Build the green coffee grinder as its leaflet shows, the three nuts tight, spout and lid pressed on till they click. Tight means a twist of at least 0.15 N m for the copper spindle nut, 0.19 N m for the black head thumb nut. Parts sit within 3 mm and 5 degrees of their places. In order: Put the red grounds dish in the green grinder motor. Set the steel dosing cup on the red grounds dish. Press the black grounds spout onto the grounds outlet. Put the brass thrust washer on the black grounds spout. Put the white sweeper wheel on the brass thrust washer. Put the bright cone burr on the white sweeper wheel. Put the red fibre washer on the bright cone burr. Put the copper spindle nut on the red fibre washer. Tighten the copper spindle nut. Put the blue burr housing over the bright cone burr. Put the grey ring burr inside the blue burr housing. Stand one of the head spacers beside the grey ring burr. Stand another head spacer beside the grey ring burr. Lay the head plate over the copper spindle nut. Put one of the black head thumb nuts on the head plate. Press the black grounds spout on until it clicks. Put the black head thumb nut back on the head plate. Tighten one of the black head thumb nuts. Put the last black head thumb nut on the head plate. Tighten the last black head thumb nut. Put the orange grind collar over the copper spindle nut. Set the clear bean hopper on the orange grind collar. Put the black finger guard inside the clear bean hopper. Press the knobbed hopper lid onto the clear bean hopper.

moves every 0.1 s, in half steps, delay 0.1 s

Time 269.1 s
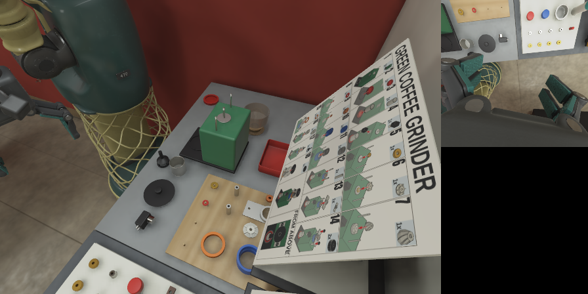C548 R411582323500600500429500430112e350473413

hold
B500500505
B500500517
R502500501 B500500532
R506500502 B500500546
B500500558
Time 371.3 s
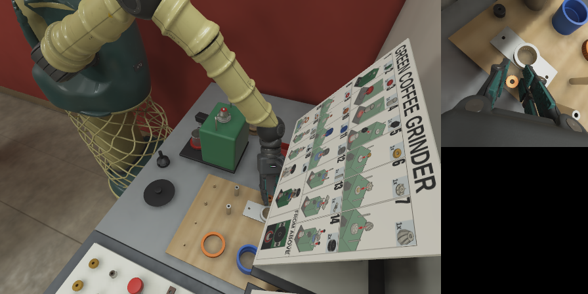C548 R536675348504583444400500493023e458534389

hold
hold
R499484502
R499470502
R498460506500498500500e479474494
R494456511500494500500
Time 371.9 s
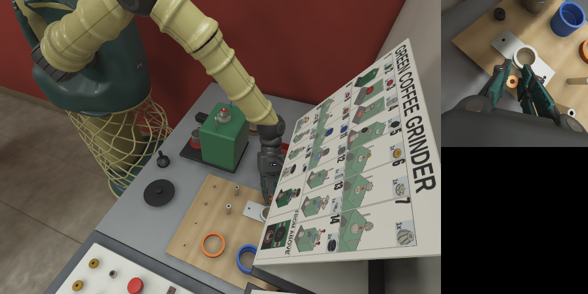C548 R536671349504583444400500493022e455530389

R489442520500488500500
R485424534500484500500e454436509
R479414545500480500500
R476412550502476501500
R472414554502472501500e432424512
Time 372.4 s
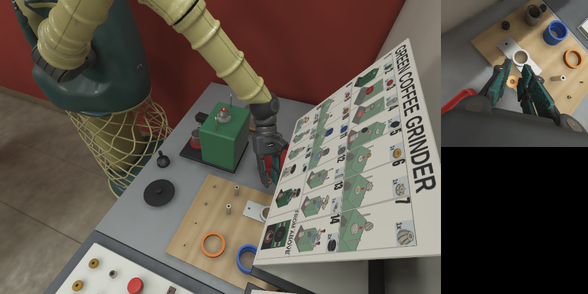C548 R532652357513582445403500478022e442513393

R470418560500468500500e428428509
R466424565500468500500e426432512
R458430569499470502500e425438514
R451440571500470503500
R444446570502472501500
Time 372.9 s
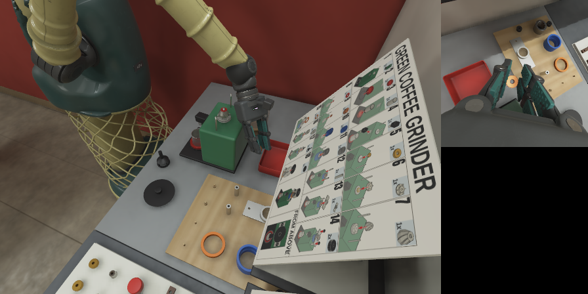C548 R522631375528582451413500450022e422494397

R441448571502474501500e419450512
R442446572500474500500e418454506
R448446568500478500500e423460507
R450448565502486501500e428466509
R458456556502490501500e440476508
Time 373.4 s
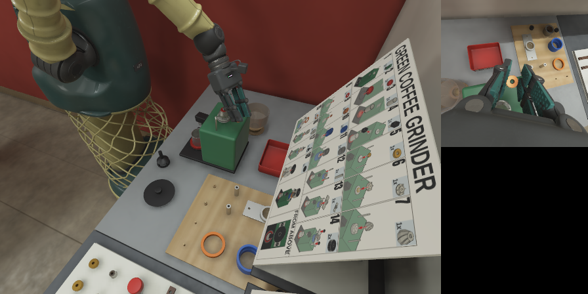C548 R507616393539582458427500432022e401482402

R468468546502490501500e452482505
R482492526500492503500e480492502
R493512512e502500501
hold
R500504503
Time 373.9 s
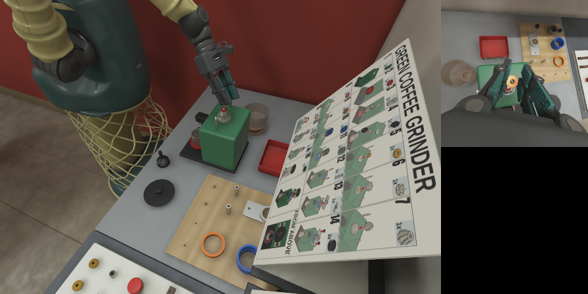C548 R501613402541583461431499427022e395480403

hold
hold
hold
hold
hold
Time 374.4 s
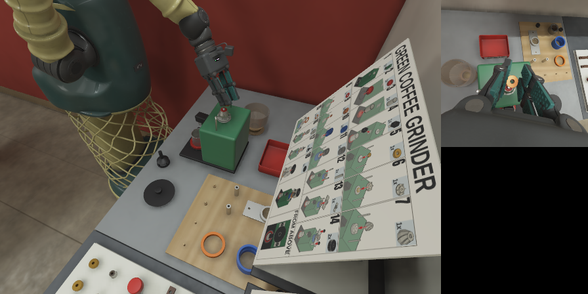C548 R501613402540583461431499427022e395480403

hold
R500500500
hold
R497502503
R495502506
R494502508
R492504507
R492504507
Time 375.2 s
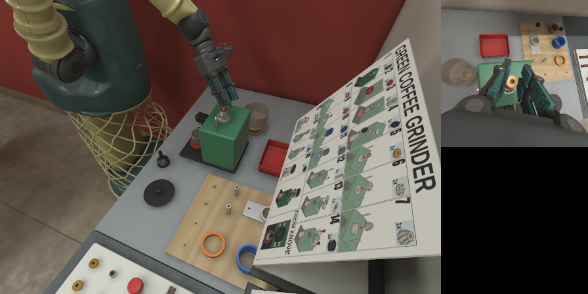C548 R500613403541583461431499427022e395479404

R492504507501500498500
R495506506
R496508505
R499508502
R499508502
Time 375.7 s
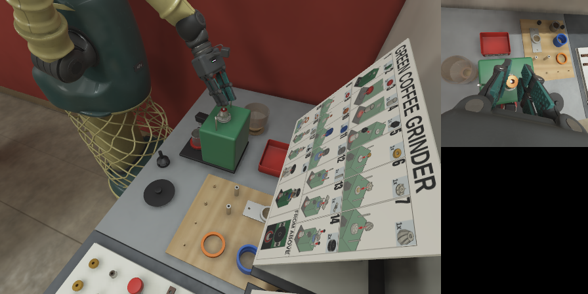C548 R498615404541583461431500427022e396479406

R499508502
R500508500
R500506500
R499504502
R499504502
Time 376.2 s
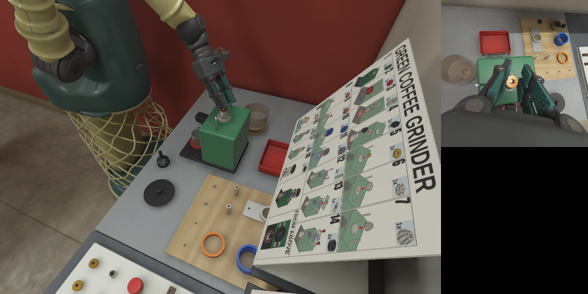C548 R498617404542582462431501427022e398479407

R499506502499500502500
R499506502
R499500502
hold
hold
